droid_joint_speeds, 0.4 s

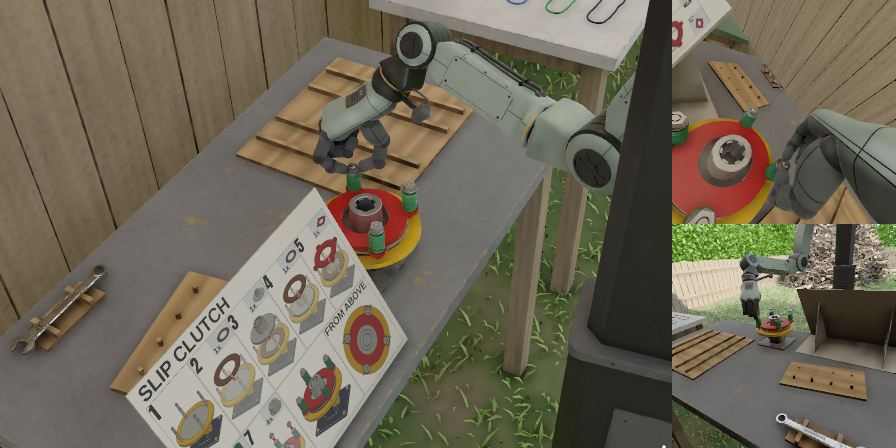R joints -65 16 84 27 -74 -48, 224 554 140, 0 1 -100, -37 93 1, 8, tips 22 35 129, 24 71 131, 8 52 89, -13 48 79. Torso joints 833. Base. Camera -866 82 1149, 66 31 -69, 37 -93 -6

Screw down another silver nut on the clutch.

[0.06, 0.23, -0.34, 0.27, -0.32, -0.75, 1.00, 0.005, 0.043, -0.015, 0.007, -0.030, -0.018, 0.000, 0.000, -0.010, 0.000, 0.000, -0.010, 0.000, 0.000, 0.000, 0.000]
